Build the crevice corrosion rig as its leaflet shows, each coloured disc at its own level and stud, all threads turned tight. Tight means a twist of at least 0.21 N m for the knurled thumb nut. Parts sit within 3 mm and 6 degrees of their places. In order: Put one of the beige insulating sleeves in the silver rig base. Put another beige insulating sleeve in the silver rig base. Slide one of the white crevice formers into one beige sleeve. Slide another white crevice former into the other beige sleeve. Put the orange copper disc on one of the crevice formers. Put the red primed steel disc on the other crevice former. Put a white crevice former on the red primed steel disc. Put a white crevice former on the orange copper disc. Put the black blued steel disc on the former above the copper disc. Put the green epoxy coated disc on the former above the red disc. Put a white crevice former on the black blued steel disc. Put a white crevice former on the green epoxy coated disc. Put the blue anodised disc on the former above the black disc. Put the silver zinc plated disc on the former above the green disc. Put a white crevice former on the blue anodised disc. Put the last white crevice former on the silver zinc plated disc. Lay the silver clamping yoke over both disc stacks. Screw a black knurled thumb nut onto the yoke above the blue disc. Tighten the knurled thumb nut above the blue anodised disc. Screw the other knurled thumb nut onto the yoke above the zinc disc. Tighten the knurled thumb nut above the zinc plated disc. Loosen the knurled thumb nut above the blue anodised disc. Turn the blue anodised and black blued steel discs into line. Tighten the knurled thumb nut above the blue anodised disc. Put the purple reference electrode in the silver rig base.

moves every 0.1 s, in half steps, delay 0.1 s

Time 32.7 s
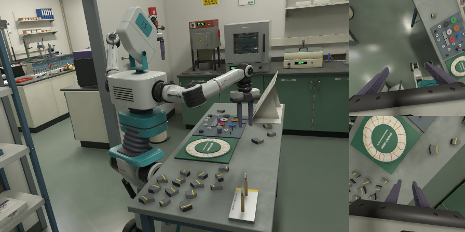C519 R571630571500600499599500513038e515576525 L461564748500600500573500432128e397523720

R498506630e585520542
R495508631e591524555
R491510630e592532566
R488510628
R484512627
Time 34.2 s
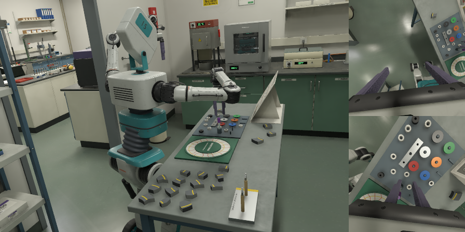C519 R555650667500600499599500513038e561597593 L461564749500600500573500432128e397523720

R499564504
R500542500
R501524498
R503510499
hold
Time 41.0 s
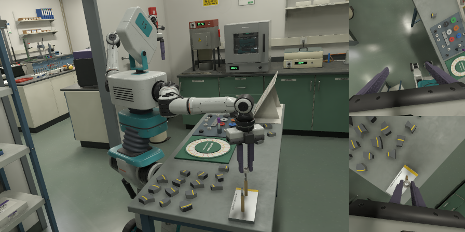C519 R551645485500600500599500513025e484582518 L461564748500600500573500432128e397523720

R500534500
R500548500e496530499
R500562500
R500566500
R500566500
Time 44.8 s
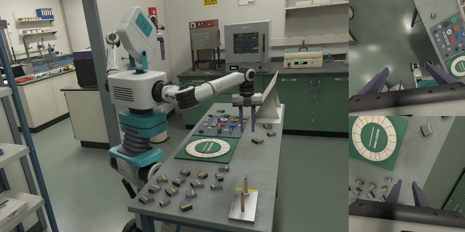C519 R570632554500600499598500480038e505576521 L461564748500600500573500432128e397522720

R506504624503514499500
R503506625503516499500e582518539
R501508625502516501500e588528548
R497508625502514501500
R493510626501514498500
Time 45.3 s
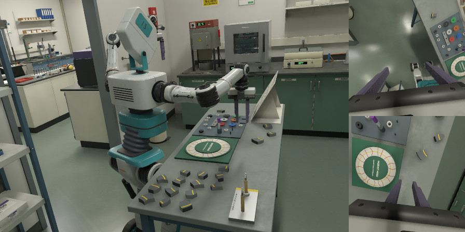C519 R572633589499600499594500466038e527579531 L461564748500600500573500432128e397523720

R489512625501516498500
R486514622502516501500
R483516623502514501500
R479520622502514501500
R477522617503514499500e547530600
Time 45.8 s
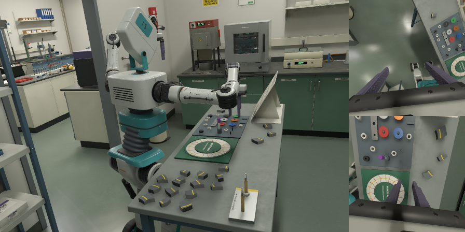C519 R569637623499600499588500453038e550590554 L461564748500600500573500432128e397523720

R475524610501514498500e537522594
R478526592501514498500e525520584
R481530570502514501500e514520561
R489542541502514501500
R496552518503514499500
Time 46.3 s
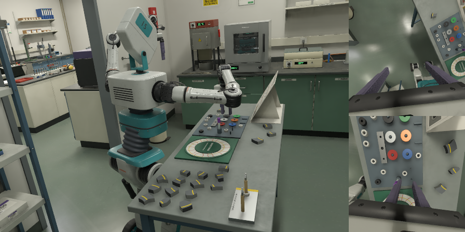C519 R563644650499600499581500442038e559597579 L461564749500600500573500432128e397523720

R498564506502510501500
R500570500502506501500
R501558498
R500538500
R500522500
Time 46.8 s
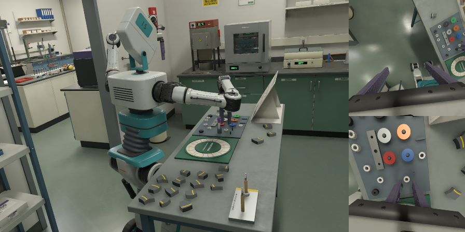C519 R562661653499600500576501435038e558603578 L461564748500600500573500432128e397523720

R500510500
hold
R500500500
hold
hold
R500508500
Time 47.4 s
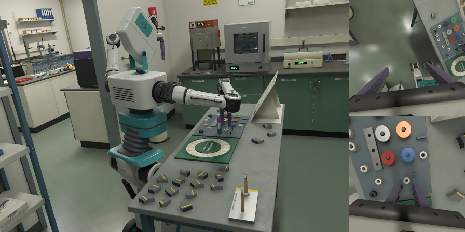C519 R562663653499600500576501435038e558604578 L461564748500600500573500432128e397523720

R499516502498500499500
R499524502
R499528502
R502530501
R500528500501500498483
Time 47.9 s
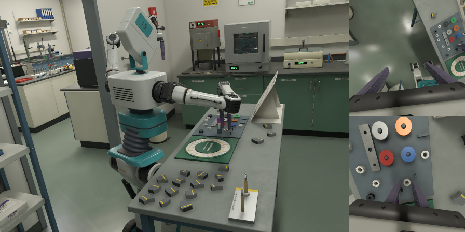C519 R562669653500600499576500435038e558605579 L461564748500600500573500432128e397523720

R500518500
R500506500
hold
hold
R500500500
R500500500500500500494
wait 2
R500486500
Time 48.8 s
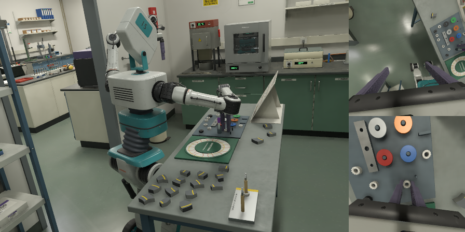C519 R562672653501600500576499435025e557607578 L461564748500600500573500432128e397523720

R500470500
R500448500
R501434496
R507434479499500502500
R510444455
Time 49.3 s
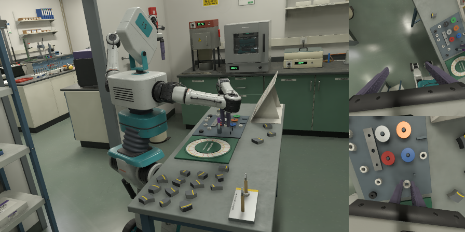C519 R563660652501600500576500435025e558602577 L461564748500600500573500432128e397523720

R519452424
R523458398
R523466383
R523472379
R521478378
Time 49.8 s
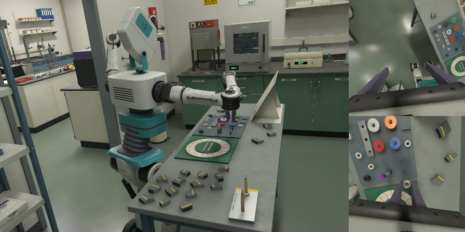C519 R568648627500600500576500435025e549591552 L461564748500600500573500432128e397523720

R517480377
R515480377
R511484375e415452430
R507486374e412460440
R505486375e413464451
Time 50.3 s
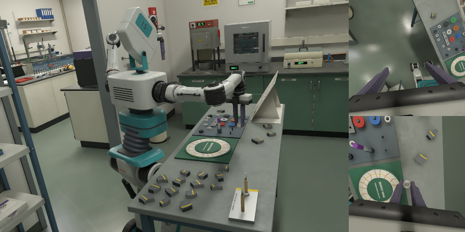C519 R572643596500600500576500435025e530579534 L461564748500600500573500432128e397523720

R501486374e414472459
R497488375e420480468
R495490374e425486473
R490490375e431492480
R486492375
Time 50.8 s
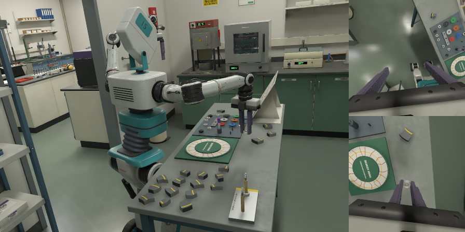C519 R572640561500600501576500435025e507572523 L461564748500600500573500432128e397523720

R484492375
R480494376
R477496377e454502493
R473496377e464508495
R469496376e470506496
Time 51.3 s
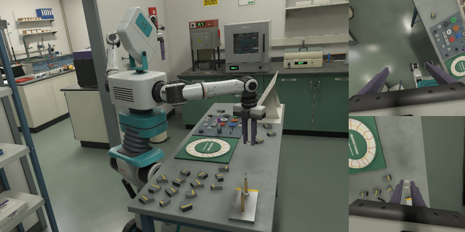C519 R566638527500600501576500435025e491571520 L461564748500600500573500432128e397523720

R466498378e478506497
R463500381e486506498
R461502380e490510499
R459502381
R456506385
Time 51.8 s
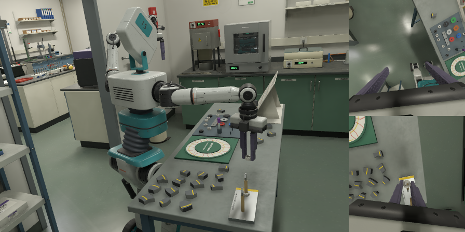C519 R555638490500600501576501435025e486574519 L461564748500600500573500432128e397523720

R456510391
R461512407
R468514424
R478516446
R488518467
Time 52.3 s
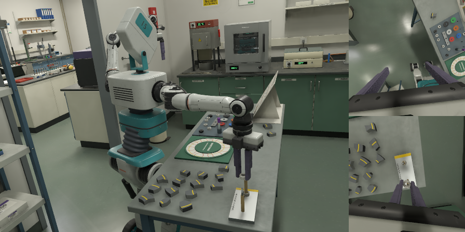C519 R544640466500600501576500435025e491577519 L461564748500600500573500432128e397523720

R497512484
R499504496
hold
R500500500
hold
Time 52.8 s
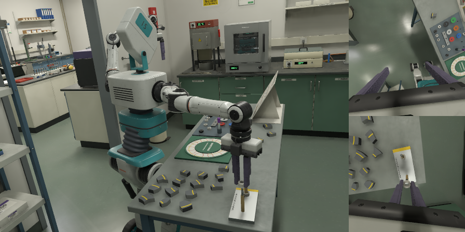C519 R542643461500600500576500435025e494578519 L461564748500600500573500432128e397523720

hold
hold
R502508501
R501520503
R500528500
R500534500
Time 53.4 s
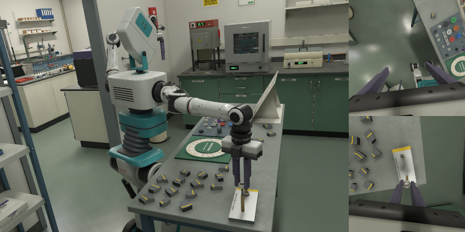C519 R542647461500600500576500435025e493580518 L461564748500600500573500432128e397523720

R502548501
R500560500
R500566500
R500566500
R500558500
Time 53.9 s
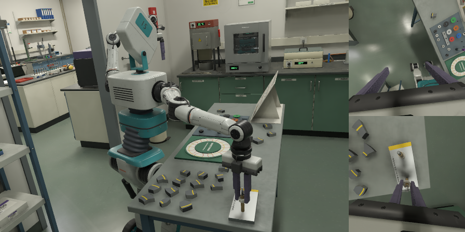C519 R542663461500600500576500435025e493588518 L461564748500600500573500432128e397523720

R502546501
R502528501
R500512500
R500504500
hold
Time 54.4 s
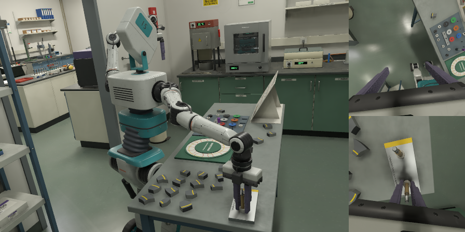C519 R542670461500600500576500435025e494592518 L461564748500600500573500432128e397523720

R500500500
hold
R500500500500500500513
hold
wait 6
R500484500e496502499
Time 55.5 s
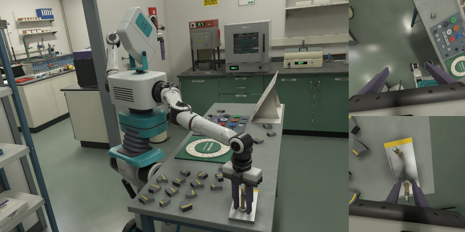C519 R542670461500600500576500435038e495592518 L461564748500600500573500432128e397523720

R500466500e494492498
R498440499e495466496
R499418502500500500524e494454498
R502410507500504500500
R506416515500508500500
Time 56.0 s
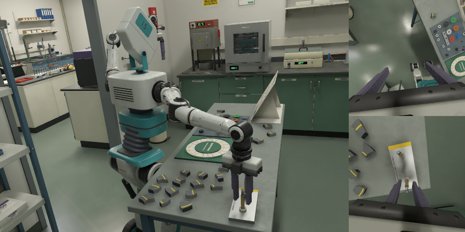C519 R543655462500600500576500435038e492583518 L461564748500600500573500432128e397523720

R521430547502510501500
R536444583502512501500
R544458605500512500500
R546472616500512500500e476480503
R547482621503514499500
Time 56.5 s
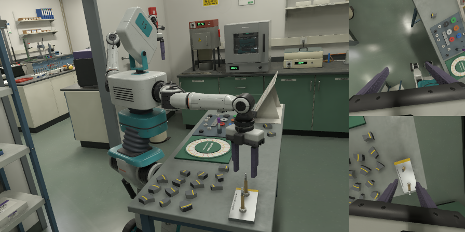C519 R550639477500600499570500428062e487574519 L461564748500600500573500432128e397523720

R546488622503514499500
R544492624502514501500
R541496625504512501500e522492503
R541498627504512499500e527498502
R539500626503514499500e537498504
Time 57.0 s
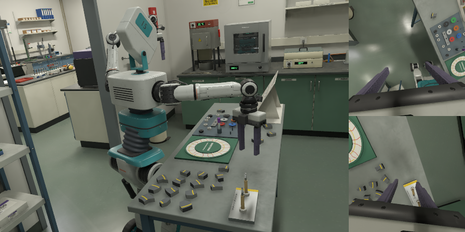C519 R562636511499600499560500420062e488570520 L461564748500600500573500432128e397523720

R537502626503514499500
R534502627503512499500
R532504626502512501500
R531506626502512501500
R528508627503512499500e573512520
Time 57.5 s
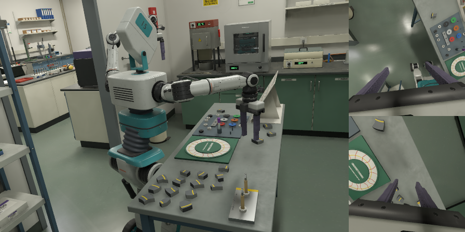C519 R573636549499600499549500413062e505568523 L461564748500600500573500432128e397523720

R526508626503514499500e577520523
R524508626500514500500e586524532
R522510627500512500500e591530542
R519512628503512499500e591540551
R518512626503514499500e590556559
